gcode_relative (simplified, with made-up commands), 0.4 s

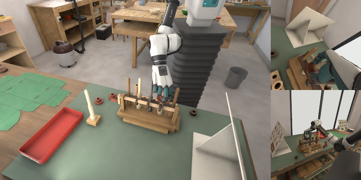R 558 -308 176, 0 0 -100, 98 19 0, 27, tips 15 25 124, 24 66 125, 7 68 126, -10 40 66, -21 39 60. Base. Camera 1037 -431 607, -76 0 -65, -1 100 1

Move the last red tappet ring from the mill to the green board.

G91 G1 X-0.3 Y-0.6 Z-0.1 A0.0 B0.0 C0.0 S20.8
M100 (thumb) 0.1 2.6 0.0
M100 (index) -0.9 -2.6 0.1
M100 (middle) -1.0 -2.9 -0.3
